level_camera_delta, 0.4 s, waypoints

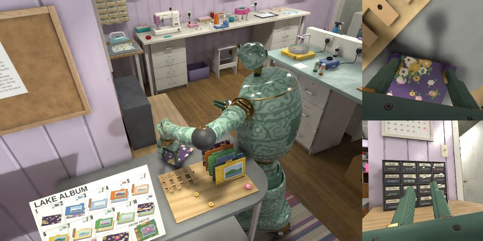R 177 857 1363, -89 -46 -3, 4 -15 99, 25. L -120 899 898, 0 100 0, -82 0 57, 75. Base. Camera 936, -4 59 81, 100 7 0

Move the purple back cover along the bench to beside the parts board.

R500500500 L507504503500498499497 B500500500
